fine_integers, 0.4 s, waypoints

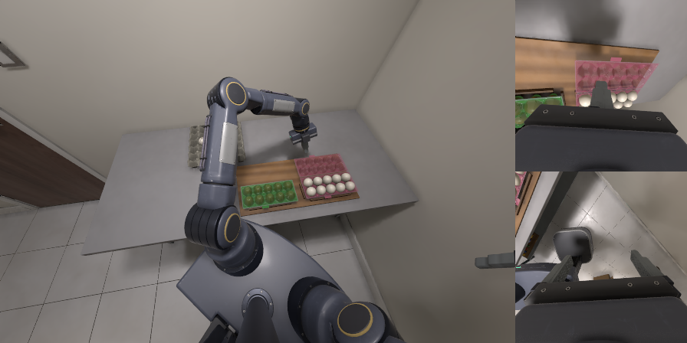R 326 -397 1156, 0 0 -100, 0 -100 0, 110. L 588 151 925, 2 -39 -92, 73 -63 28, 0. Base. Head 35 58. Camera 29 39 1568, 43 30 -85, 57 -82 0
32590,-39686,115591,-31402,-3,17,11000,58837,15070,92476,25369,10975,-1933,0,0,0,0,6114,10131

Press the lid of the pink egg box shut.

32597,-39717,115577,-31403,-4,10,11000,66473,14320,89410,23863,10688,-2479,25,4,5,1,6103,10130
